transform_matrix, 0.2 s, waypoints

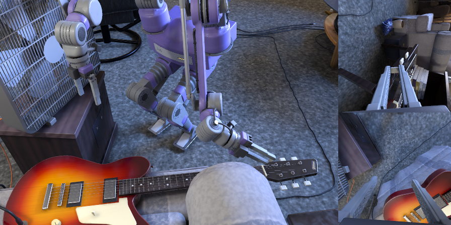R 536 70 200, 0 0 -100, 0 100 0, 80. L 278 646 30, -41 78 -48, -36 35 87, 19. Camera 962 802 828, -56 -49 -67, -63 78 -4
right matrix: -1.000 -0.001 0.000 0.536 -0.001 1.000 0.000 0.070 0.000 0.000 -1.000 0.200; gripper: 0.080
left matrix: -0.842 -0.356 -0.405 0.278 -0.522 0.350 0.778 0.646 -0.134 0.866 -0.481 0.030; gripper: 0.019

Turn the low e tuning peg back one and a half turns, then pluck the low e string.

right matrix: -1.000 -0.001 0.000 0.537 -0.001 1.000 0.000 0.069 0.000 0.000 -1.000 0.200
left matrix: -0.802 -0.537 -0.259 0.276 -0.564 0.541 0.624 0.648 -0.195 0.647 -0.737 0.030; gripper: 0.015
